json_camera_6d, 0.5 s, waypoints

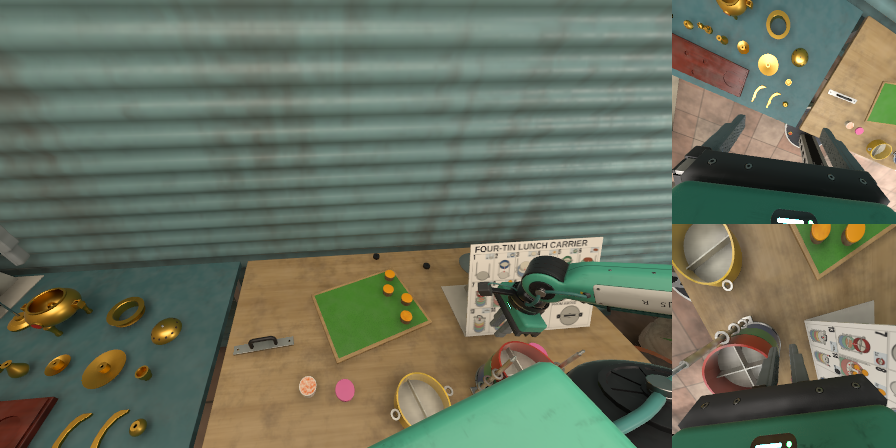R 411 263 633, -3 75 66, 2 -66 75, 16. L -548 62 370, 0 76 64, 94 -22 26, 110. Base. Head -20 40. Camera 788, 0 -76 -64
{"right": {"position": [0.411, 0.263, 0.633], "rotation": [-0.999, -0.039, -0.004, 0.023, -0.663, 0.748], "gripper": 0.016}, "left": {"position": [-0.548, 0.062, 0.370], "rotation": [-0.342, -0.605, 0.719, 0.940, -0.221, 0.262], "gripper": 0.110}, "base": [0.000, 0.000, 0.000], "head": [-0.348, 0.699]}

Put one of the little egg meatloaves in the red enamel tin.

{"right": {"position": [0.265, 0.262, 0.755], "rotation": [-0.853, -0.456, 0.255, 0.501, -0.574, 0.647], "gripper": 0.054}, "left": {"position": [-0.548, 0.062, 0.371], "rotation": [-0.342, -0.605, 0.719, 0.940, -0.221, 0.261], "gripper": 0.110}, "base": [0.000, 0.000, 0.000], "head": [-0.347, 0.700]}
